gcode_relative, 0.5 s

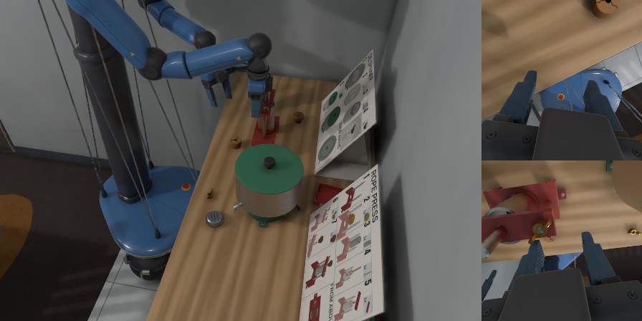R 532 37 223, 0 -1 -100, 39 -92 1, 51. L 319 149 104, 33 -10 -94, -28 -96 0, 64. Base. Camera 1049 -927 1083, -36 60 -71, 86 51 0

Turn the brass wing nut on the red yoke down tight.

T1 G91 G1 X40.7 Y17.2 Z-0.1 A0.0 B0.0 C-1.9 S51.8
